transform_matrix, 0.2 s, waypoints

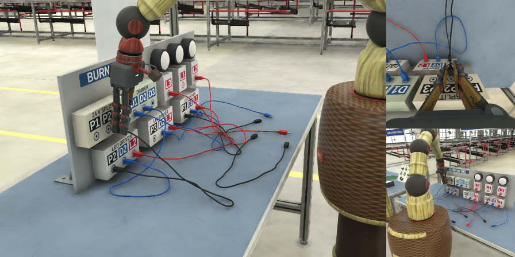R 769 73 174, 20 -8 -98, 38 92 0, 14. Camera 572 1162 558, 1 -94 -35, -100 1 -4
matrix: -0.902 0.384 0.198 0.769 0.375 0.923 -0.080 0.073 -0.213 0.002 -0.977 0.174; gripper: 0.014

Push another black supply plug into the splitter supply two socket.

matrix: -0.901 0.391 0.189 0.774 0.382 0.920 -0.084 0.072 -0.207 -0.003 -0.978 0.173; gripper: 0.000
